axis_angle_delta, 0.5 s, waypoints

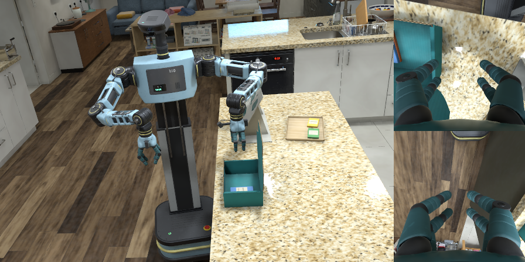R 520 -120 1043, 0 0 -100, 0 100 0, 26, tips 19 -21 131, 19 21 131, -19 21 131, -19 -21 131. L 487 297 1043, 0 0 -100, -100 4 0, 70, tips 19 43 131, 19 -43 131, -19 -43 131, -19 43 131. Base. Camera 2061 28 1969, -88 5 -46, 10 99 -10

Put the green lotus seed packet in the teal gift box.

right position: -0.1 0.1 0.1; rotation: -0.44 -0.90 -0.02 0.1; gripper: 2.6; thumb: 0.0 0.1 -0.1; index: 0.0 0.0 0.0; middle: 0.0 0.0 0.0; ring: 0.0 0.0 0.0
left position: -7.5 12.3 -0.6; rotation: 0.00 0.01 1.00 41.8; gripper: 7.0; index: 0.0 0.0 0.0; middle: 0.0 0.0 0.0; ring: 0.0 0.0 0.0
base: 0.0 0.0 0.0
